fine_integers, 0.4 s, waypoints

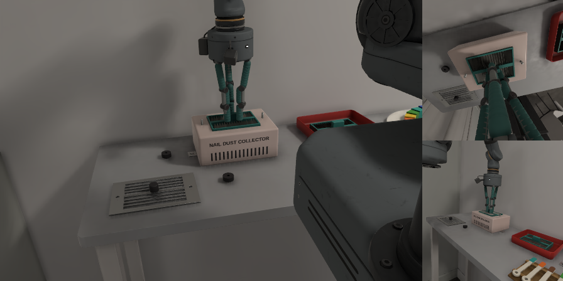R 584 170 98, 0 0 -100, 52 -86 0, 19. Camera -187 321 417, 89 -11 -44, -15 -99 -5
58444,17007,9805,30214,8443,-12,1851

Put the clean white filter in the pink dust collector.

58464,17009,8877,30219,8434,0,1273
